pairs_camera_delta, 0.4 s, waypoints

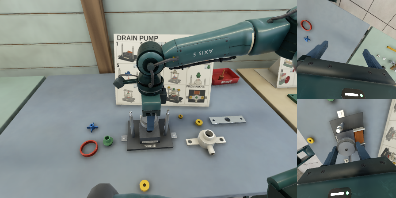R 4 63 469, -1 75 66, -7 -66 74, 57. L -436 66 301, 0 75 67, -96 18 -20, 110. Base. Head -16 42. Camera 1264, 0 -75 -67

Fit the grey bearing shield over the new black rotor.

R: position x=-1 y=+27 z=+24 grip=-10 | L: position x=+0 y=+0 z=+0 | base forward=+0 left=+0 turn_left=+0.0
